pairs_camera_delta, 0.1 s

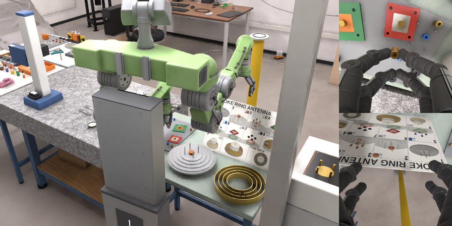R 369 -117 1761, 2 86 50, -88 -22 41, 100, tips 18 -58 146, 18 58 147, -18 58 147, -18 -58 147. L -20 68 1949, 2 86 51, -28 50 -82, 8, tips 18 11 147, 18 -14 146, -18 -5 146, -18 7 146. Base. Camera 1139, -2 -86 -50

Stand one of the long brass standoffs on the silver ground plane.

R: position x=+0 y=+0 z=+0 rotation rx=+0.1 ry=+0.0 rz=+0.0 grip=+1 thumb thumb_x=+0 thumb_y=+0 thumb_z=+1 index index_x=+0 index_y=+0 index_z=+0 middle middle_x=+0 middle_y=+0 middle_z=+0 ring ring_x=+0 ring_y=+0 ring_z=+0 | L: position x=+16 y=-1 z=-56 rotation rx=-0.6 ry=-5.1 rz=-3.1 grip=-8 thumb thumb_x=+0 thumb_y=-5 thumb_z=-2 index index_x=+0 index_y=+8 index_z=-3 middle middle_x=+0 middle_y=+5 middle_z=-2 ring ring_x=+0 ring_y=-5 ring_z=-2 | base forward=+0 left=+0 turn_left=+0.0
